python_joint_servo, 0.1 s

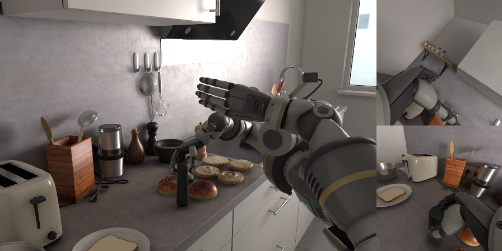R joints 17 89 47 141 80 -70 90, 577 -252 1043, 22 51 -83, 91 -41 0, 41, tips 13 13 105, 20 67 106, 5 65 105, -8 33 55, -18 32 50. L joints 138 62 -43 135 -120 52 -43, 540 85 1356, 27 -96 4, -92 -27 -28, 81, tips 13 10 103, 18 -89 104, 3 -90 105, -11 -90 102, -24 -88 86. Torso joints 105. Camera 714 713 1443, -15 -96 -25, -99 16 0
right.servo_j([0.294, 1.557, 0.812, 2.455, 1.391, -1.225, 1.565])
right.gripper.move(0.041)
right.move_thumb(0.013, 0.013, 0.105)
right.move_index(0.020, 0.067, 0.106)
right.move_middle(0.005, 0.065, 0.105)
right.move_ring(-0.008, 0.033, 0.055)
right.move_little(-0.018, 0.032, 0.050)
left.servo_j([2.401, 1.074, -0.746, 2.357, -2.087, 0.913, -0.747])
left.gripper.move(0.081)
left.move_thumb(0.013, 0.010, 0.103)
left.move_index(0.018, -0.089, 0.104)
left.move_middle(0.003, -0.090, 0.105)
left.move_ring(-0.011, -0.090, 0.102)
left.move_little(-0.024, -0.088, 0.086)
torso.move(0.105)

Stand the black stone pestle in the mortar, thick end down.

right.gripper.move(0.032)
right.move_thumb(0.013, 0.017, 0.105)
right.move_index(0.020, 0.062, 0.106)
right.move_middle(0.005, 0.060, 0.105)
